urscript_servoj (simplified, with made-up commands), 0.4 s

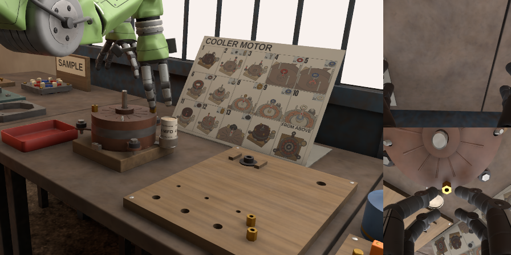R joints -34 -20 66 64 41 -135 22, 440 1 114, 15 -8 -98, 51 86 1, 22, tips 18 -20 147, 18 19 147, -18 19 147, -18 -18 146. L joints 18 -13 71 52 125 141 36, 483 328 125, 0 0 -100, -31 95 0, 126, tips 19 86 139, 18 -86 139, -18 -86 139, -18 87 139. Torso joints 726. Base. Camera 40 -710 307, 54 78 -30, 83 -55 6
right: servoj([-0.6018, -0.3475, 1.1604, 1.1246, 0.7119, -2.3520, 0.3890])
right: rq_move(210)
right: set_thumb([0.018, -0.020, 0.147])
right: set_index([0.018, 0.019, 0.147])
right: set_middle([-0.018, 0.019, 0.147])
right: set_ring([-0.018, -0.018, 0.146])
left: servoj([0.3127, -0.2332, 1.2315, 0.9125, 2.1860, 2.4605, 0.6212])
left: rq_move(0)
left: set_thumb([0.019, 0.086, 0.139])
left: set_index([0.018, -0.086, 0.139])
left: set_middle([-0.018, -0.086, 0.139])
left: set_ring([-0.018, 0.087, 0.139])
set_torso([0.726])
set_base([0.000, 0.000, 0.0000])

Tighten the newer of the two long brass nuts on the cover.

right: servoj([-0.5491, -0.3372, 1.0243, 1.3122, 0.8121, -2.2909, -0.6192])
right: rq_move(209)
right: set_middle([-0.018, 0.018, 0.147])
left: set_thumb([0.019, 0.087, 0.139])
left: set_index([0.018, -0.087, 0.139])
left: set_middle([-0.018, -0.085, 0.140])
set_base([0.000, 0.000, 0.0001])
